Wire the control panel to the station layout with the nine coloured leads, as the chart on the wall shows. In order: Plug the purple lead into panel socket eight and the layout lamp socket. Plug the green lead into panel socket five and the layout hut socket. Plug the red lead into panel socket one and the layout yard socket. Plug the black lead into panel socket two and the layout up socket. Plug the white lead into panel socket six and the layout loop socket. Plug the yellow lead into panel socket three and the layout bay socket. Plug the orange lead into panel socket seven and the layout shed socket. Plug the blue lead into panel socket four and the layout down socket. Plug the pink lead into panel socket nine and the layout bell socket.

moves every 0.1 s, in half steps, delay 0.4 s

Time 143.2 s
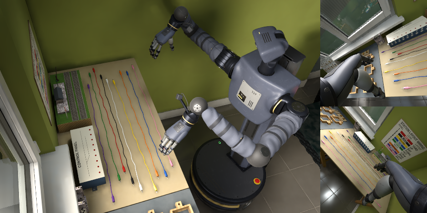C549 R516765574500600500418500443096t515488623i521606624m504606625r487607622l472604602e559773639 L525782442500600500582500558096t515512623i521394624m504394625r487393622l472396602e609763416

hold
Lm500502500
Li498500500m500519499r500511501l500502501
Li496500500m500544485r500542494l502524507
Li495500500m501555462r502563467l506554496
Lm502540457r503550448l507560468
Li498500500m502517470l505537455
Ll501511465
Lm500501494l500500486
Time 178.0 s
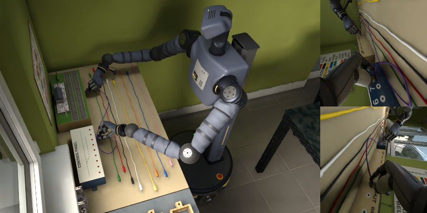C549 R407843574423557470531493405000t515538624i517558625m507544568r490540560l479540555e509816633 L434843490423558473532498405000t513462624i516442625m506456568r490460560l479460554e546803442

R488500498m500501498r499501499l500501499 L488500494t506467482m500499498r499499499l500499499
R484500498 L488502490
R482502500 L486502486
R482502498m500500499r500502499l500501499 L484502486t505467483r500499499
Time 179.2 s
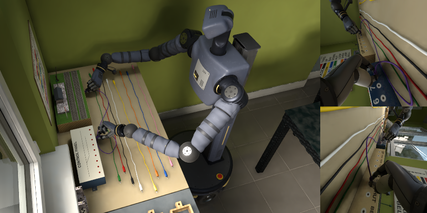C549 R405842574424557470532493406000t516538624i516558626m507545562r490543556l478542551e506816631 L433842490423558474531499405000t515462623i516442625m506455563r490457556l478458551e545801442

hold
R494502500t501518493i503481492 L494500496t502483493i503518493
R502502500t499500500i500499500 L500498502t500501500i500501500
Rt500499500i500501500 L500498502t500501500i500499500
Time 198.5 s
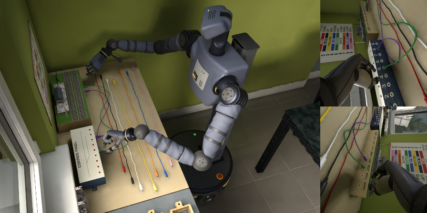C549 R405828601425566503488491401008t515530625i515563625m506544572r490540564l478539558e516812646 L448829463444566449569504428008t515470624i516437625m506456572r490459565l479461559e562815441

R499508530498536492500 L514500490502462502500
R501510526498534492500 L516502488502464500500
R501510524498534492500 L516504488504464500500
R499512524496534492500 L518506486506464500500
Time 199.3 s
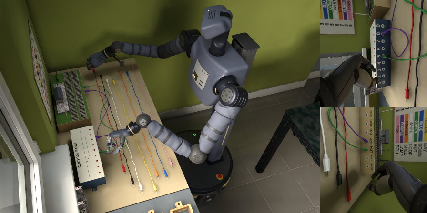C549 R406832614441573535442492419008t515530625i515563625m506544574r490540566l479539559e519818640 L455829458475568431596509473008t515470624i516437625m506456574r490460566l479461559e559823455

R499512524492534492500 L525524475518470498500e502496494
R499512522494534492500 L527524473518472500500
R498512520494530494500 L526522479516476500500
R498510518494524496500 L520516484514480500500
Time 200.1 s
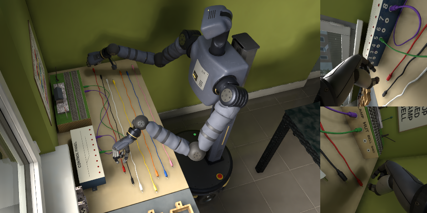C549 R406838625473583548409494458008t515530625i515563625m506544574r490540566l479539559e514824627 L466837449507582442598507521008t515470624i516437625m506456574r490460566l479461559e559825459

R500500498500500500500 L502500500
hold
hold
hold
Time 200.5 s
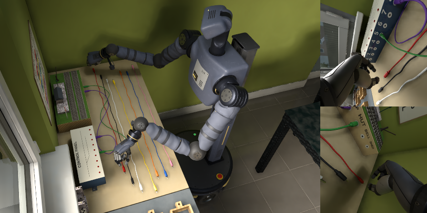C549 R407839627478584549406495466008t515530625i515563625m506544574r490540566l479539559e513824625 L468839448510584447596505527008t515470624i516437625m506456574r490460566l479461559e559825460

R500510500508502504500 L498508502490498496500
R502520500518502508500 L498520504482496494500e490494496
R502530498524502509500 L498528506476494493500e488490490
R500532498526504509500 L498532502474494491500e486492498
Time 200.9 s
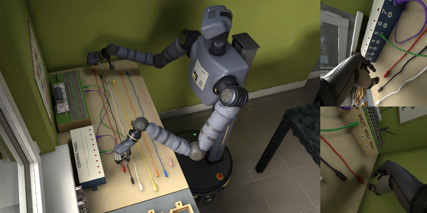C549 R406839627478584549406495466008t515530625i515563625m506544574r490540566l479539559e513824625 L468839448510584447596505527008t515470624i516437625m506456574r490460566l479461559e560826460

R502536494528504509500 L498536502472494491500e486498510
R500534494528502509500 L500536504472494491500
R500530498524500509500 L500532504478498493500
R502524500518500508500 L498524504484500494500
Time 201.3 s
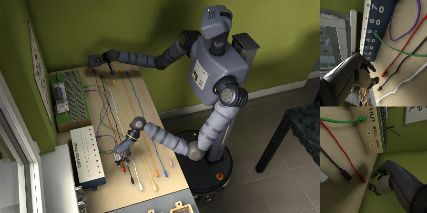C549 R407843627474575560406495467008t515530625i515563625m506544574r490540566l479539559e516826624 L468843448516575436595505530008t515470624i516437625m506456574r490460566l479461559e558824459

R504518500510500504500 L500516502488500496500
R502510498506500502500 L500508502492500498500
L500506500
Lt502501500
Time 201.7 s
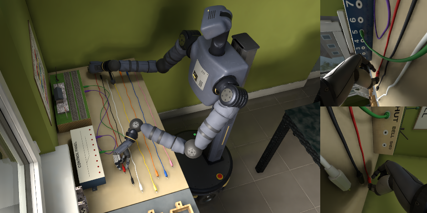C549 R406850627471561574406495467008t515530625i515563625m506544574r490540566l479539559e519829620 L468850448522561424595505532008t515470624i516437625m506456574r490460566l479461559e555824462

R498502500t502499500 L500504498
Rt503499500 Lt503501500i499499500
Rt502504500i500496500 Lt503497500i500503500
Rt502505500i501495500 Lt502496500i500504500
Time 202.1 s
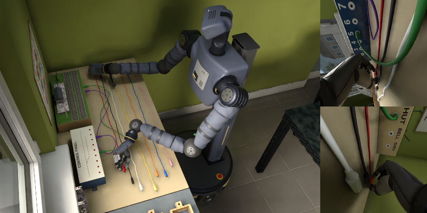C549 R407851627470557576406495467008t513531624i515563625m506544574r490540566l479539559e520830619 L468851448523557421595505532008t513469624i516437625m506456574r490460566l479461559e554824464

Ri501495500 Li501505500
Rt502505500i501495500 Lt502495500i501505500
Rt502505500i501494500 Li501506500
Rt501501499i500497499 Lt502496500i501506500
R500504500t502507498i501492497m500500499r500500499l500500499 Lt502498500i501504499
Rt502512496i502487495m500500497r500500497l500500497 Lt502492497i502509496m500500498r500500499l500500499
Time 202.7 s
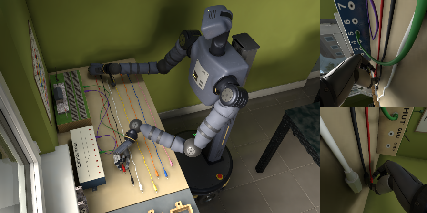C549 R407851627470557576406495467003t513534624i516560626m506544574r490540566l479539559e520830619 L468851448523557421595505532005t513467624i515440626m506456574r490460566l479461559e554824464

Rt503515495i503484494 Lt503487495i503515494m500500497r500500497l501500497
Rm500500497r500500497l501501497 Lt503485495i503516494m500500497
Rt503515495i503484494m500500497r500500497l501501498 Lt502487496m500500497r500500497l501499497
R500500502m500500497l501501498 L500502502i502516494m500500497r500500497
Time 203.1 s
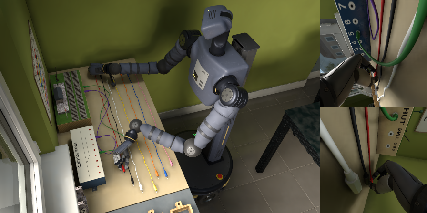C549 R407851627470557576406495467002t514535624i516558626m506544574r490540566l479539559e520830619 L468851448523557421595506531002t514466625i516442627m506456574r490460566l479461559e554824463

R502496500m500500497r500500497l500500498 L500498504m500500497l500500498
R502488498 L500486506m500500497r500500497l500500498
R502478494t502510497i502488496m500500497r500501497l500500498 L498472508t501491497i502511496m500500497l500500498
R506458486500498500500t501506498i500492497m500500497l500501498 L496452508504506498500t501495499i501507498m500500497r500499497l500499498
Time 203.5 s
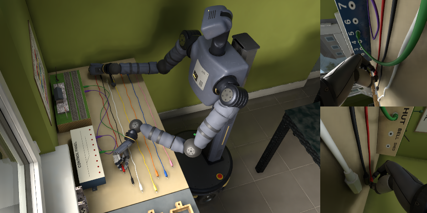C549 R407851627470557576406494467000t514536624i516558626m506544570r490540562l479540555e520830619 L468851448523557421595506532000t515463624i516442626m506456571r490460563l479460556e554824463

R507444474498492500500m500500497 L494438508506514494500m500500497
R511442460496482496500r500502499 L494442502508522488500t501494498r500499499l500499499
R515448448494474494500t502508498i501493498 L494454496510526486500t501493498r499498500
R517456446494470494500t502509498 L496460492512528484500
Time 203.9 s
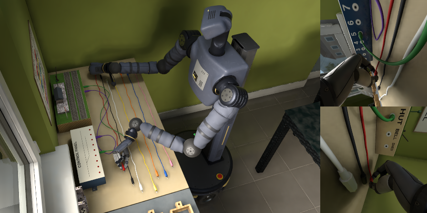C549 R407849626470557576406495467000t514536624i517557626m506544567r490540559l479540553e520830619 L468848449523557421595505532000t514464624i516443626m506456567r490460559l479460554e554824463

R515462446494468494500t502510497i502491497 L496464492512530484500
R513466448494468492500t502511497i502488496 L496470492510528484500
R513468450494468492500t502512496i502487495m500501499r500501499 L496472490508528484500t501491497i502508497r500500499e497476468
R511472450494468494500t502513496i502485495l500501499 L494474490506528482500t500493498i501506498
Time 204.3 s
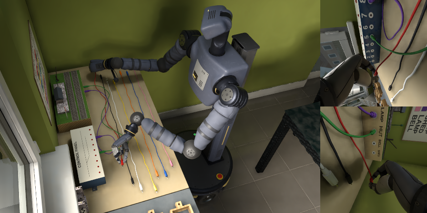C549 R409837618462560570410496456001t514535624i516557625m507544564r490542557l478541552e520829622 L466836450516560422598496517001t514465624i516443626m506455564r490459558l478459552e553821459

R513476450496468494500t502512496i502487495 L496476490506528484500t500492498i501507498
R513478448496468494500t502511497i502489496m500500499 L496480490504530486500t500494498
R511482448498468494500t502512496i502488495 L496482488502530488500
R511486446498466496500t502514495i502486495 L498486488502530490500t501494498
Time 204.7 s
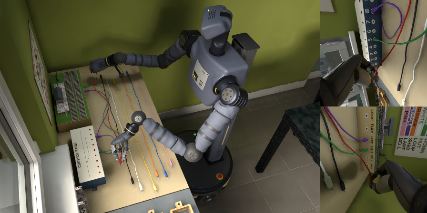C549 R411829606450565557423498436000t514536624i516557626m507545564r490543557l478541552e519826628 L465829449507564424598483495001t514465624i516443626m506455564r490458558l478459552e553818452

R513490446498466498500t502516495i502485495 L498490490502532492500
R513494450498468500500e494492508 L498494490500534496500
R513498450498468500500t503515495i503485494 L496498488500536500500t500493498
R513504448500468500500t503512496i502487495 L498504486500536504500
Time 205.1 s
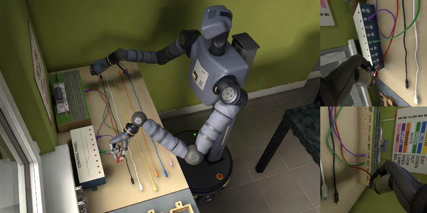C549 R414825592440569540444499417000t514536624i516557625m507545563r490543556l478542551e516821633 L463824446496566425591472470001t514465624i516443626m506456564r490458557l478459552e554813445

R511508448500468504500t503511497i502488496 L500508486502534508500i501508497
R511512448498466506500t502510497i501490496 L500514486504534510500i501507497
R513516450498468506500t503511496i502488496 L500516488504534512500
R511518452498468506500t503510497i502490497 L500520488504532514500
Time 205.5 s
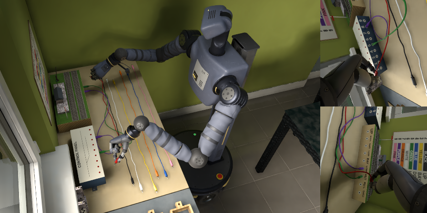C549 R416824582433569526463498407000t513536624i516557626m507545562r490543556l478542551e514819635 L462823444481566427581469451001t514465624i516443626m506456564r490458557l478459552e558811440

R511522450496468508500t502509497i501492497 L498522488506532516500t501493498
R511524450496468508500t502510497i502490496e498502496 L498522486508532516500t501491497i502509497
R511526450496470508500t502508498i501491497 L500522486508532516500t501493498i501507498
R511524450496470508500t502507498i501493498m500500501 L500522484508532514500t500491497i501509497r500499499
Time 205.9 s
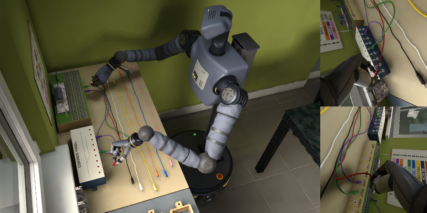C549 R418826570426567509486497401000t514536624i516557626m507545562r490543556l478542551e513818636 L461826442458565437568476431001t514465624i516443625m506456564r490458557l478459552e567810434

R511522454496470506500r500499501l501499501 L500524484510530514500t501490497i502511496m500499499l500500499
R507518462496474506500m500499502 L498520486510524512500t501492498i502510497
R505514472496482504500 L498516490508520510500t501491497i502511496
R504508484496488502500 L498508496504514506500t500494498i500507498
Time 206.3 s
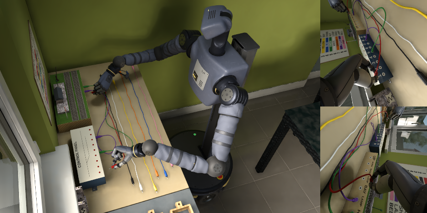C549 R421832556422561487513495401001t514535624i516557626m507545562r490543556l478542551e512817635 L460831440435561455549488414001t514465624i516442625m506456564r490458557l478459552e578808427

R502504490498492502500 L500504498502508504500m500501500
Lm500501501r500500501l501500501
hold
hold
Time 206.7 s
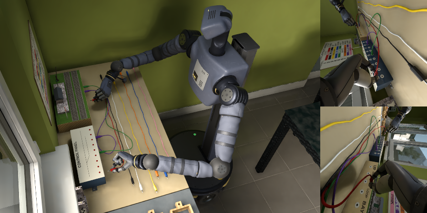C549 R422835548423558473529493405000t514535624i516557626m507544564r490542557l479541552e510817634 L459835437424558471534497406001t514465624i517443625m506455563r490457556l478459551e580807426

hold
hold
hold
hold
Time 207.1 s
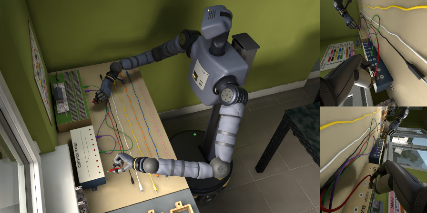C549 R422835547423557470531493405000t514535624i516557626m507544564r490542557l479541552e510817633 L458835437423557473532498405001t514465624i516443626m506456564r490457557l479459552e580808426

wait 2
L500500500
hold
R500502500t502508498i502491497l500500501 L500502500t501493498i502509497m500500501
R498512500t502511497i502489496l500501500 L496512500t501490497i502511496m500499500
R494524498i502488496m500501499r499501499 L494524498m500500499r500500499l500500499
R490530494 L490530496500502500500
R486530492i501489496l500500499 L486530496m500500499
R486520494m500500499 L486520496500500500500r500500499
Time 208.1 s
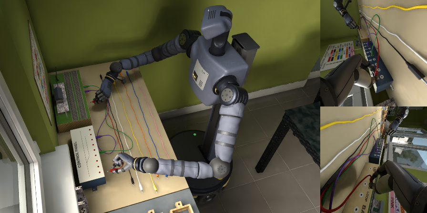C549 R422836547423557470531493405000t514535624i517557626m507544564r490542557l478541552e510817633 L458835437423557473532498405001t514465624i516443626m506456565r490457557l479459552e580808427

R488506496 L486508496
R490500496 L490500496
R492498496 L494498496
R494498498 L494498498
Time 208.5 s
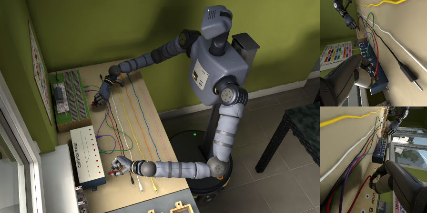C549 R420842546424557470531493405000t514535624i516557626m507545563r490543556l478542551e510819631 L456842437422557474531498405001t514465624i516443625m506455563r490457557l478459551e578810429

R494498498 L494500496
Rt502514495i502487495 L496500496t502488496i502512496
Rt503517494i503485494 Lt501486495i502514495
Rt503519493i503483493 Lt502483495i503516494
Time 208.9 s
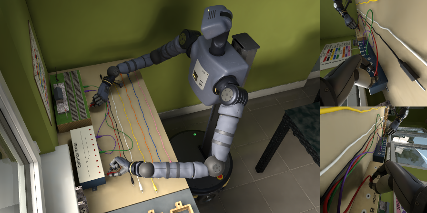C549 R418842546423557470531493405000t514535624i516557625m507545563r490543556l478542551e508819629 L454842436423557473531498405001t514465624i516443625m506455563r490457556l478459551e575810430

R496500498t503521492i503480492 Lt502481493i503519492
Rt504525490i504476489 Lt503477491i504523490
R494500498t504527488i505474487 L494500498t503474489i504526487
R490500498t504528488 L492500496
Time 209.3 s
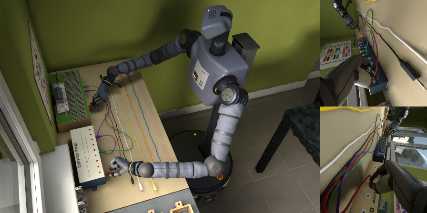C549 R418842545423557470531493405000t514536624i516557625m507545563r490543556l478542551e508819628 L454842436423557473531498405000t514464624i516443625m506455563r490457556l478459551e575810430

R488500496i505474487 L490500494t504474488i505526487
R488502496 L488500492
R490502498 L488500492
R490500498t504523491i504479491 L492500494t503479492i504522491
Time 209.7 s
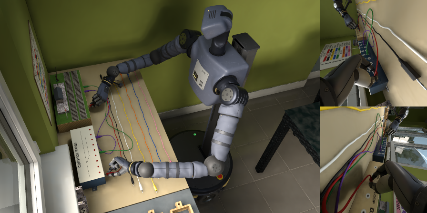C549 R417842545423557470531493405000t514536624i517556625m507545563r490543556l478542551e508819628 L453842436423557473531498405000t514464624i516444625m506455563r490457556l478459551e574810430

R494502498t501509497i501492497 L496500496t501492498i501509497
R500502500t500499500i500501500 L500502498t500501500i501500500
R500502500t500498500i500502500 L500502500t500502500i501498500
R500502500t500497500i500502500 Lt500503500i500497500
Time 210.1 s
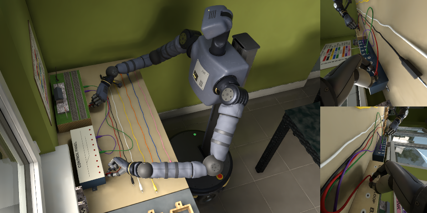C549 R416842545424557470532493405000t514536624i516556625m507545563r490543556l478542551e507819627 L452842436423558474531498405000t514463623i517444625m506455563r490457556l478459551e573810431

Rt500496500i499503500 L502502498t500503500i499497500
R502502504t501503499i500497499m499499511r500497510l501497509 L502504500t501497501i499501500m500501511r500502510l501502508
Rt502513497i502488496m500499509r500497508l501498507 Li499501500l501502509
Rt503521494i504480493m500500504r500499503l501499503 Lt501495500
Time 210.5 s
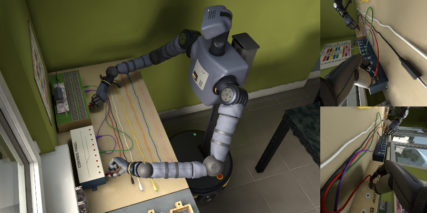C549 R416842545423557470531493405003t514534624i516559626m507545563r490543556l478542551e507819628 L452842436423557473531498405003t514466624i517441626m506455563r490457556l478459551e574810430

Rt503521492i504478491m500500497r500500497l501501498 L500500500t501498499i500503499
Rt502513496i502486495 Lt501490496i502513496m500500499r500500499l500500499
Rt501510496i500488495m500500497r500500497l500500498 Lt502480492i504522491m500500497r500500497l500500497
Rm500500497l500500498 Lt504472488i506528487
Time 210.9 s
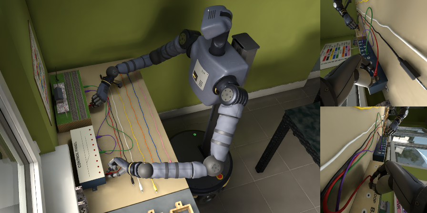C549 R417842545423557470531493405000t514536624i516558625m506544571r490540564l479539558e507819628 L453843436423557473531498405002t514465625i515440626m506456573r490460565l479461559e574810431

Rt502511496m500500497r500501497l500500498 Lm500500497r500500497l501500497
R500500500 L502500498i505527487m500500497r500500497
Rt503511497i502488496m500501497r500501498l500501498 Lm500500497l501499498
L500500500m500500497r500500497l500500498
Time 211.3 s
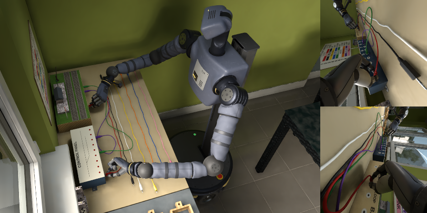C549 R417842545423557470531493405000t514536624i516557625m506544567r490540560l479540554e508819628 L453843436423557473531498405000t514463624i516442625m506456571r490459563l479461557e574810431

Rt503513496i502486495r500501498 Lt505470486i506530484m500500497l500500498
R496500500t503515495i503484494l500501499 L500500498t505466483i506534481m500500497r500499497l500500498
R494500500t503516495r500501499 L496500496t506466482i507535480m500500497l500499498
R490500498t503518494i503482493 L492498496m500500497r500499498
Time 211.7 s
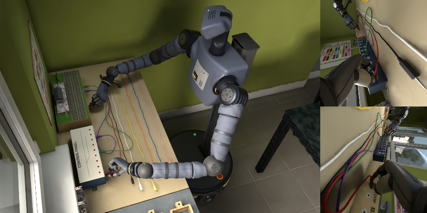C549 R417843545423557470531493405000t514536624i516558625m506545564r490541557l478541552e508819628 L453843435423557473531498405000t514463624i517442625m507456568r490460561l479460555e574810431

R488500496t503521492i503478490 L488498494t506466482m500499498l500499499
R484502498t504524490i505474488 L486502490
R480504500t504527487i505471485 L486502488r499499499l500499499
R480504498t504530485i504468482 L484502488
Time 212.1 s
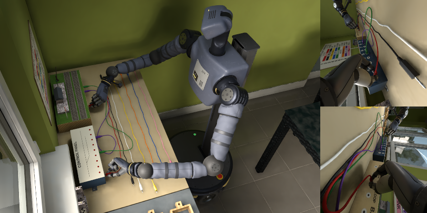C549 R416842545423557470532493405000t515537624i517558625m506545563r490542556l478542551e507819628 L453843435423557474531498405000t514462624i516442625m507456565r490459558l479460552e573810431

R480504496t504533483i507465480 L482502488
R478502499r500501500 L480502488
R476502499i507466480 L480500488
L480500488
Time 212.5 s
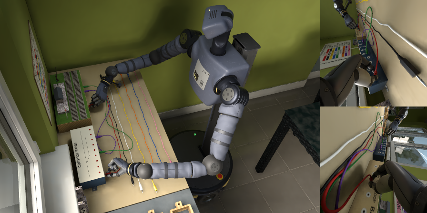C549 R416842545424557470532493406000t516538623i516557625m506545563r490542556l478542551e506818627 L452843435423558474531498405000t514462624i516442625m507455563r490458556l478458551e572810431

R476502497 L480502490
hold
hold
R492502500t503527487i505471485 L492500496t504472487i505529485
